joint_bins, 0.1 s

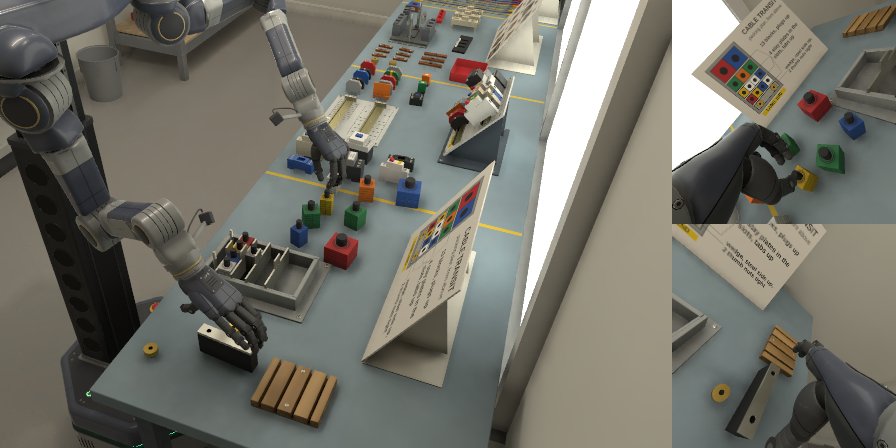R joints -15 16 38 106 -2 -82 -22, 480 -313 98, -1 -9 -100, 100 -10 0, 96, tips 15 -36 106, 21 130 107, 4 130 108, -12 131 105, -31 124 85. L joints 56 91 -119 102 55 -30 46, 500 201 107, 0 -1 -100, -92 39 0, 21, tips 15 -29 124, 24 -65 126, 7 -65 126, -10 -41 66, -21 -39 59. Torso joints 638. Base. Camera 877 -953 960, -22 74 -63, 95 32 5

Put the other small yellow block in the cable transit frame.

128 128 128 128 128 128 128 255 128 128 128 128 128 128 128 128 128 128 128 128 128 128 128 129 128 127 127 128 129 127 57 128 128 128 128 128 128 128 128 128 128 128 128 128 128 128 128 128 128 128
